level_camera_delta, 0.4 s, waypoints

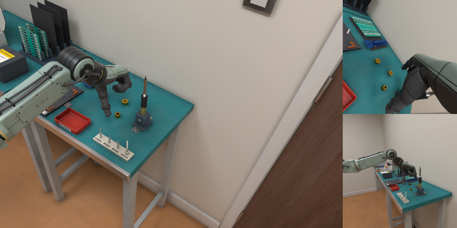R -107 612 699, 26 96 4, 29 -12 95, 82, tips 20 -12 147, 20 125 148, 8 53 91, -13 48 80. Camera 702, 9 69 72, 99 -13 0

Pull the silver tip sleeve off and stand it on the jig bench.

R503491499498501495479t500516501i500486501m500500499r500500500
